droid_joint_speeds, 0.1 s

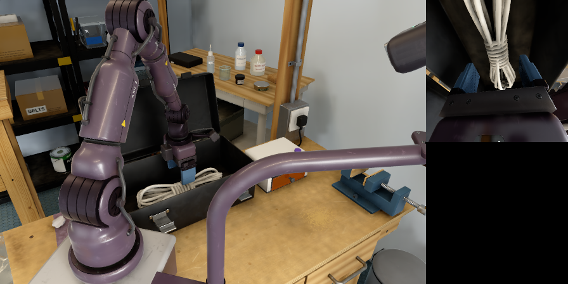R joints 2 34 -1 119 1 28 42, 352 -14 114, -1 0 -100, -70 -71 1, 78. Camera -333 -285 661, 82 21 -53, 25 -97 0

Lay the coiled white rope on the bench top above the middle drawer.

[0.02, 0.46, 0.00, -0.10, 0.02, -0.36, -0.03, 0.17]
